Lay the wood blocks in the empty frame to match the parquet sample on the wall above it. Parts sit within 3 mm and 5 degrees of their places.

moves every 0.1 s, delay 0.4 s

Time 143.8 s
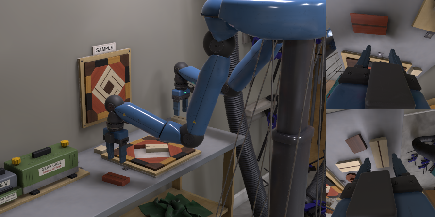C518 R522697854500600500560500580063e578646797 L453698704501600501420500561054e525662681

R501504499
R502508499
R502512499
R501514500
R500511500
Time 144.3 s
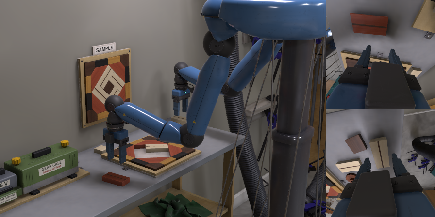C518 R522697854500600500560500580063e578646797 L453698704500600501420500560054e525662681

R500506500
R500502500
hold
hold
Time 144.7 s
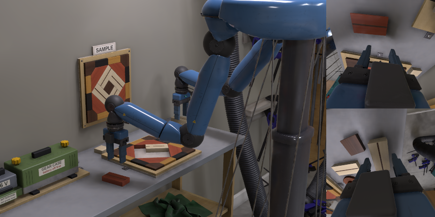C518 R522703853500600500560500580063e578646796 L453698704500600501420500560054e525662681

R500500500500501501460
R500500500500501501460
R500500500500500500460
hold
R500499500500500500460
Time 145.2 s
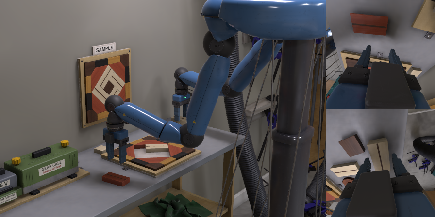C518 R522704853500600500560500580063e578646796 L453698704500600501420500560054e525662681

R500499500500500500490
R500498499500500500490
R500493498500501500490
R499486494500502500500
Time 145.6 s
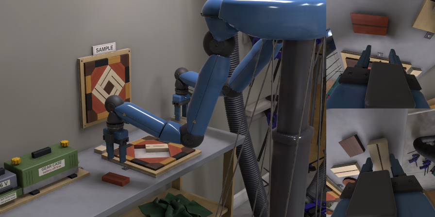C518 R522704854500600500561500579049e579647796 L453698704500600501420500560054e525662681

R496481482500505500500
R494480468500508500500
R492486456500510500500
R490493450500511500500
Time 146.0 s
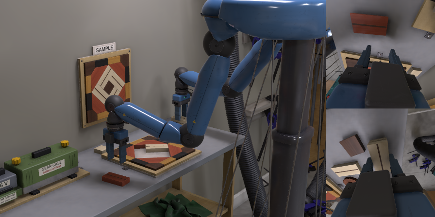C518 R522703853500600500561500579049e579647796 L453698704500600501420500560054e525662681

R489498447500511500500
R489500446499510500500
R489501447499510500500
R489500447499511500500
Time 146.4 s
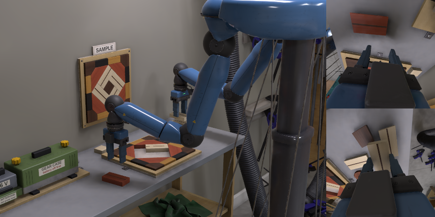C518 R520696843499600501568500573049e580651789 L453698705500600500420500560054e525662681

R488500447499511500500
R489500447499510500500
R489500447500510500500
R489500447500510500500
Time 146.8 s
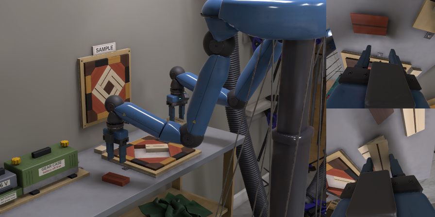C518 R515695817500600501580500560049e582656777 L453698704500600501420500560054e525662681

R488500447499511500500
R488499447499511500500
R489499447500510500500
R489500447500510500500
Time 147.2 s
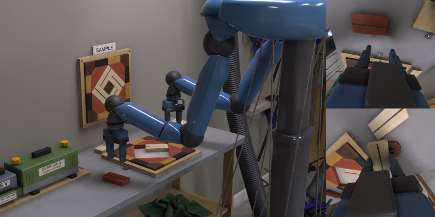C518 R510695794500600501589500546049e583658768 L453698704500600501420500560054e525662681

R489502449499511501500
R490504452499511501500
R492507460499510500500
R493509470500508500500
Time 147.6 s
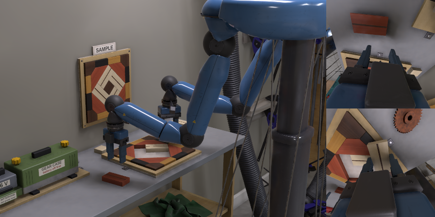C518 R505695770500600501595499531049e582658761 L453698704500600500420500560054e525662681

R495508482500506500500
R499505492
R500502498
hold
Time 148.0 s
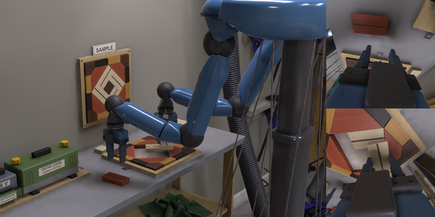C518 R501697749500600501599500515049e579657754 L453698704500600501420500560054e525662681

hold
hold
hold
hold
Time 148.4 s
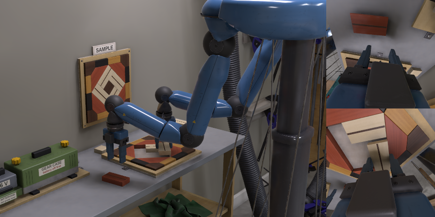C518 R500700744500600501600500510049e578656753 L453698704500600501420500560054e525662681

hold
R499501500500501500500
R498503500
R498505500500501499500
R499506500500500498500
R499508500500500496500
R498509500500500494500
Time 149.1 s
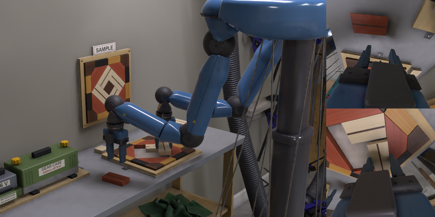C518 R500700744500600501600500510049e578656753 L453698704500600501420500560054e525662681

R499508500500500494500
R500505499501500496510
R500503500501500498505
R500500500
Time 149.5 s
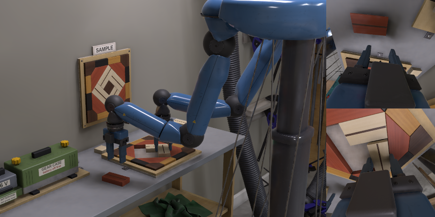C518 R499703744504600501600496509049e576655752 L453698704500600501420500560054e525662681

hold
R501499500
R504500500
R507500500
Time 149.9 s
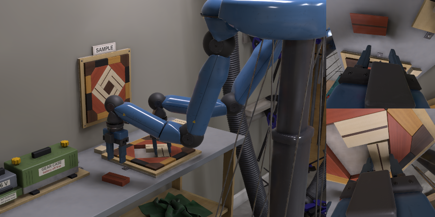C518 R499706744511599502599489509049e572653752 L453698704500600501420500560054e525662681

R506500500
L501499500500500500509
R499499500 L501499501
R498497500 L502500505499500500500
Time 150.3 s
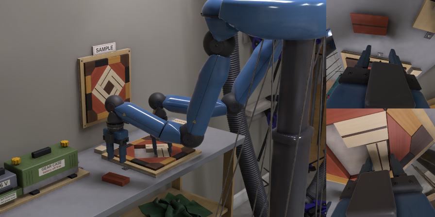C518 R499706744510599502599489509054e572653752 L453698704500600501420500560054e525662681

R499491501499501502500 L507500515
R503486504499502503500 L514500527
R513483511500505505500 L519499538
R523481519500509506500 L522499544
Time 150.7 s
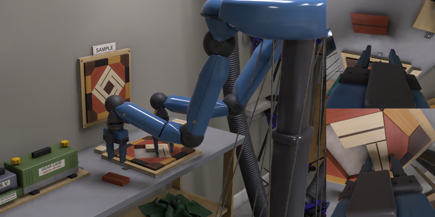C518 R500706744510599502599489509054e574654752 L453698705500600501420500560054e525662681

R533488527500510505500 L524499546
R539495532500510504500 L524499546
R541499533500511502500 L523500546
R542501533500511500500 L522500546500500500500
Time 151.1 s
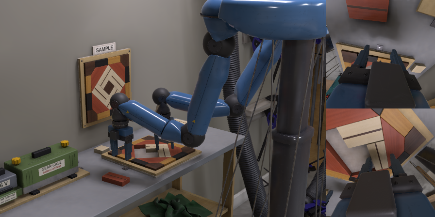C518 R501701745507600501600493507054e577656753 L457698713500600500420501560063e527662684

R541501533500511500500 L522500546
R541500533500511501500 L522500546
R542500533501511501500 L522500546
R542501533501511501500 L523499546
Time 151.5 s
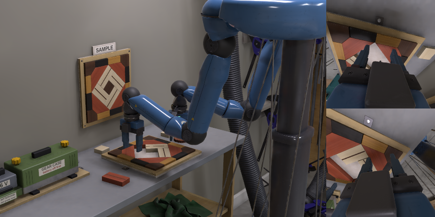C518 R518697760499600500599501489054e595662758 L468698736500600499420500560063e528662690

R541501532501511500500 L523499546
R539501531501510499500 L523499546
R532500526501509499500 L523499545
R524500519500509499500 L522500545
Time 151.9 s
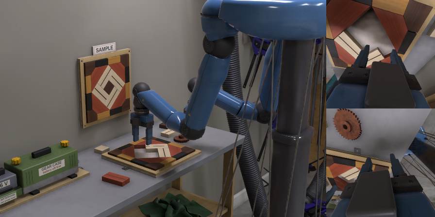C518 R536697774498600500596502473054e611665758 L478698756500600499420500560063e527660698

R514500511500506499500 L522500546
R506500506501503499500 L522499546
L522499545
L523500545
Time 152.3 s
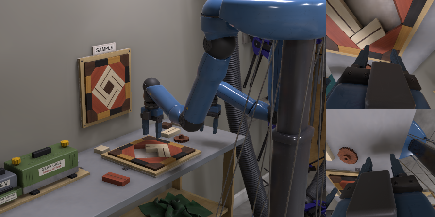C518 R553697787497600501591503458054e622665754 L488698777500600499420500560063e527655710

R500500500 L522500544
L521501542
L517504535
L513507526
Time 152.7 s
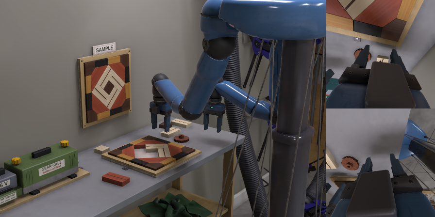C518 R556697791498600501588502453054e624665753 L497698797500600499420501560063e527648724

L507507515
L503505507
hold
hold
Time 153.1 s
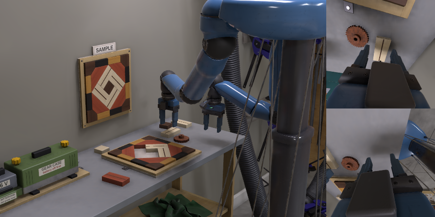C518 R557697791498600501588502453054e624665753 L507699815500600499420501560063e528635739

hold
hold
hold
L500504500
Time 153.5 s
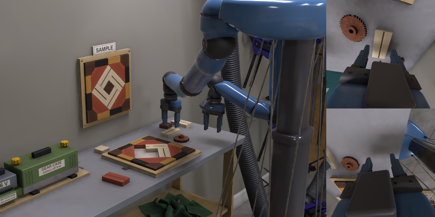C518 R556697791498600501588502453054e624665753 L509702820500600500420500560063e529630744

L500509500500500501500
L500513499
L500514499
L499511500
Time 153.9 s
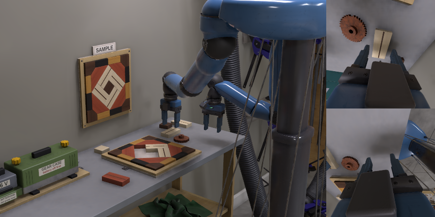C518 R556697791498600501588502453054e624665753 L508702820500600500420500560063e529630744

L499507500
L500503500
hold
hold
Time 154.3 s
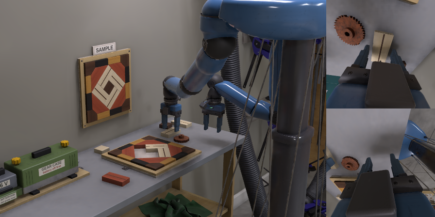C518 R556697791498600501588502453054e624665753 L508708820500600500420500561063e529629745

L500500500500500500460
L500500500500500500460
L500499500500500500460
hold
hold
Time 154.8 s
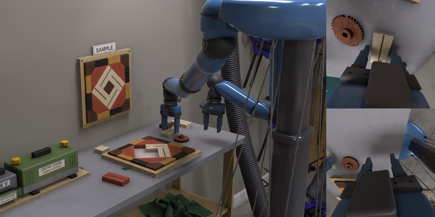C518 R556697791498600501588502453054e624665753 L508709820499600500420500561063e528627746

L500500499500500500460
L500499499500500500490
L500493499500501500490
L499485496500503500490
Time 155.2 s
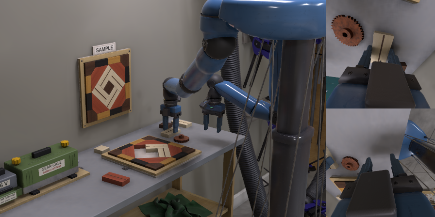C518 R556697791498600501588502453054e624665753 L508709820500600500420500561049e528627746

L495478487500505500500
L492475477500508500500
L490477468500510500500
L487482459499512500500
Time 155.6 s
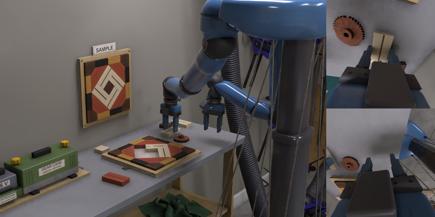C518 R556697791498600501588502453054e624665753 L508707819499600500421500562049e528629745

L485489455499512499500
L485496454499512499500
L485500454499512500500
L485501454499512500500
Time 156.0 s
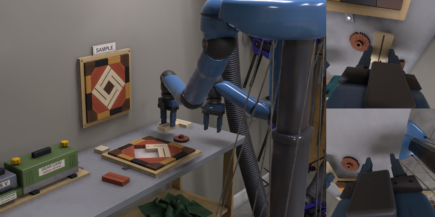C518 R556697791498600501588502453054e624665753 L505697808499600501430499571049e529641734

L485500455500512500500
L484500455500512500500
L484501454499512500500
L485501454499512500500
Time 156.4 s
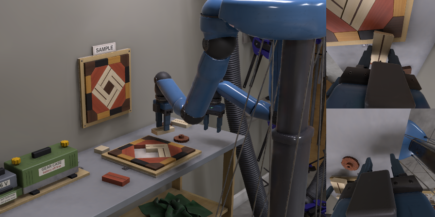C518 R556697791498600501588502453054e624665753 L498695788500600500444500583049e529652718

L485500455500512500500
L485500455501512501500
L485501456501512501500
L486503457500511501500
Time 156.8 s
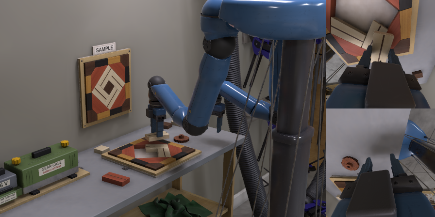C518 R556697791498600501588502453054e624665753 L492695770500600500458500591049e530658704

L488506463499511500500
L491510471498510499500
L494509482498507499500
L496506491499504500500
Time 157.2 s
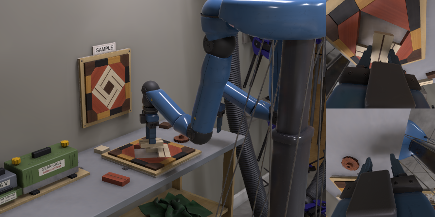C518 R556697791498600501588502453054e624665753 L485695748499600502477498597049e534663691

L498503497
L500501499500501500500
hold
hold
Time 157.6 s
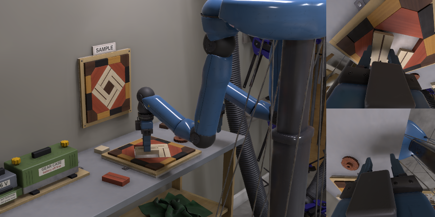C518 R556697790498600501588502453054e624665753 L481699737500600500490500599049e536664685

hold
hold
hold
L501501501500499500500
L502504501
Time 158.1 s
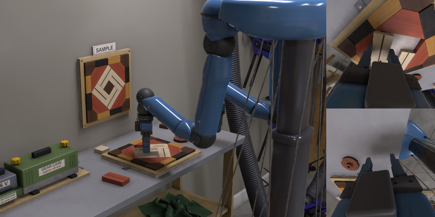C518 R556697791498600501588502453054e624665753 L481699736500600500491500600049e537664685

L502506501499499500500
L501507501498500500500
L500508501496500500500
L499509500495500500500
L500508500496500500500
L500506501497500500510
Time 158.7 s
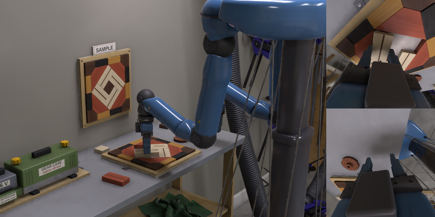C518 R556697791498600501588502453054e624665753 L482701737500600499490501599049e537664685

L500503501498500500505
hold
hold
hold
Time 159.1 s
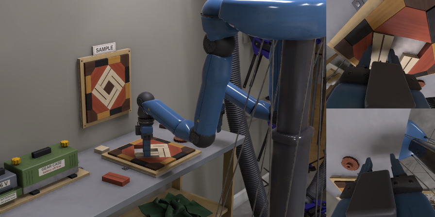C518 R556697791498600501588502453054e624665753 L481705737500600493490507599049e536664686

hold
hold
hold
R500500500500500500509 L500499499
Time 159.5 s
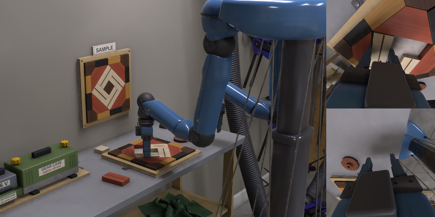C518 R556697791498600501588502453054e624665753 L481706737500600491490509599049e536664687

R499500501 L500499496
R497500503 L501500493
R489499511 L501500494
R480499520500500501500
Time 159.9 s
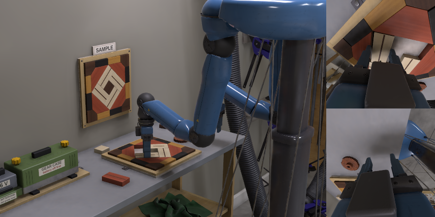C518 R556697791498600501588502453054e624665753 L482706737500600491490509599054e536664687

R473500528499500500500 L500499501
R469500533 L499497502
R467500534500500499500 L499492501502500500500
R467500534500500499500 L498487497504500500500
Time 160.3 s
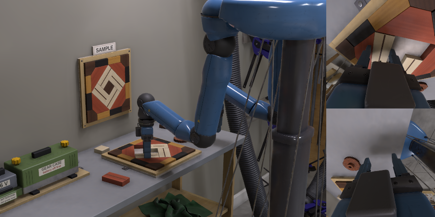C518 R554697793498600501588502453063e621665755 L482706735500600491490508599054e537664685

R467499534 L492483486505500501500
R467499534500500500500 L486482474506500502500
R467499534 L482489464505500501500
R467499534 L478496457
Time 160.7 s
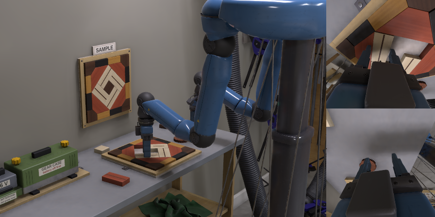C518 R541697806499600500588501453063e605664765 L481704736500600492490508599054e536664686

R467499534 L477500454
R467500534 L477500455
R467501534 L478500456
R469502532 L479500458
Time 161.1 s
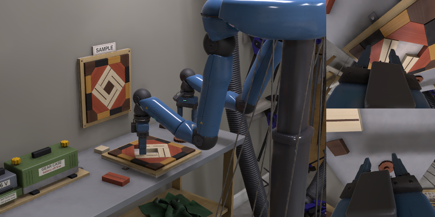C518 R526697821500600499588500453063e589658777 L476697725498600501490499599054e538664681

R475506526 L482500465
R481509519 L486500473
R489507511 L492500483
R495504505 L497499492
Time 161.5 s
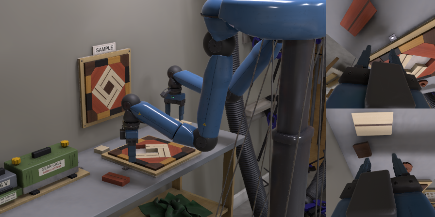C518 R513698835500600499588499453063e575648789 L468697708499600501490499599054e537665678

R499503502 L499499497
L500499499500500500500
hold
hold
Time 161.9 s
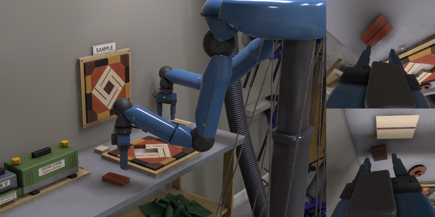C518 R503701845500600499588500453063e566638797 L460698693499600501490499599054e535664677

hold
R500504500
R501509500
R501513500
R500515499
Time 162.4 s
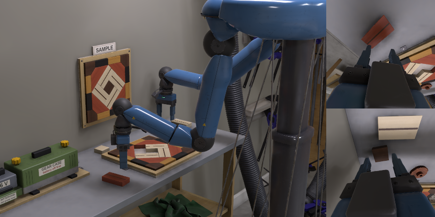C518 R502701846500600500588500453063e566638797 L460697693499600500490499600054e535664677

R500511500
R500507500 L500500500
hold
hold
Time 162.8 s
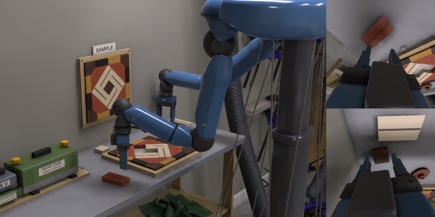C518 R503705846500600500588500453063e565637797 L460697693499600500490499600054e535664677

R500499500501500499460
R500500500500500499460
R500500500500500500460
R501500500500500500460
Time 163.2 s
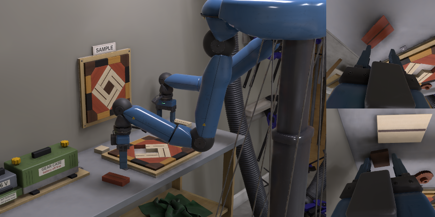C518 R503709846500600500588500453063e565637798 L460697693499600500490499600054e535664677

R501500499500500500490
R500500500500500500490
R500499500500499500490
R500493498
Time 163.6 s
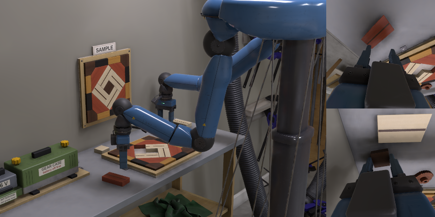C518 R502709846501600500588499453050e565636798 L460697693499600500490499600054e535664677

R499485494500499500500
R497476482500496500500
R495472469500493500500
R493476457500492500500
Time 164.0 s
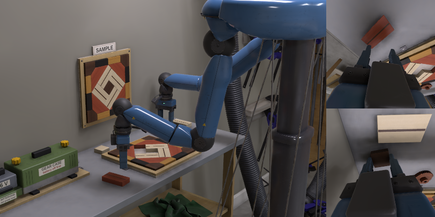C518 R503709846500600500588500453048e565636798 L460697693499600500490499600054e535664677

R491483449500492500500
R491491447500491500500 L500500500
R491497447499491499500
R491500447499492499500
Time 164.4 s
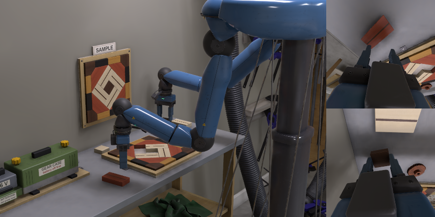C518 R501700838500600500591500458048e567641792 L460697693499600500490500600054e535664677

R491500447499492500500
R491500447499492500500
R491500447500492500500
R491500447500491500500
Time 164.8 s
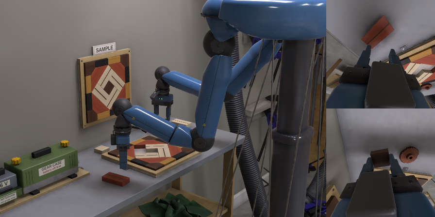C518 R498695816500600501596500471048e569647781 L460697693499600500490499600054e535664677

R491500447500491500500
R491500448499492500500
R492500448499492500500
R492502449500492500500
